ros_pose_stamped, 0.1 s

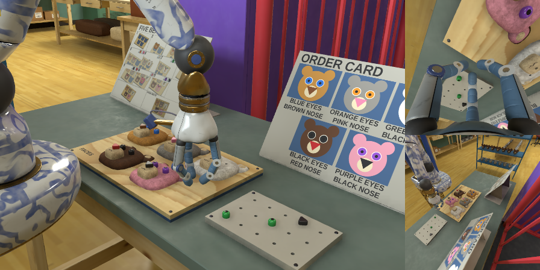R 365 -229 76, 0 0 -100, 100 9 0, 18, tips 0 -17 146, 15 9 147, -15 9 147. Base. Camera -158 -793 488, 64 66 -38, 72 -69 0
pose: {position: {x: 0.3653, y: -0.2291, z: 0.0756}, orientation: {x: -0.675, y: -0.738, z: 0.001, w: 0.001}}
gripper: {position: 0.0185}
thumb: {thumb_x: 0.0000, thumb_y: -0.0169, thumb_z: 0.1461}
index: {index_x: 0.0150, index_y: 0.0089, index_z: 0.1467}
middle: {middle_x: -0.0151, middle_y: 0.0087, middle_z: 0.1469}
base: {forward: 0.0000, left: 0.0000, turn_left: 0.000}

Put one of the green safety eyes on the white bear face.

pose: {position: {x: 0.3690, y: -0.2726, z: 0.0696}, orientation: {x: -0.791, y: -0.612, z: 0.002, w: -0.003}}
gripper: {position: 0.0187}
thumb: {thumb_x: 0.0000, thumb_y: -0.0170, thumb_z: 0.1461}
index: {index_x: 0.0148, index_y: 0.0087, index_z: 0.1466}
middle: {middle_x: -0.0145, middle_y: 0.0084, middle_z: 0.1467}
base: {forward: -0.0001, left: 0.0000, turn_left: 0.000}
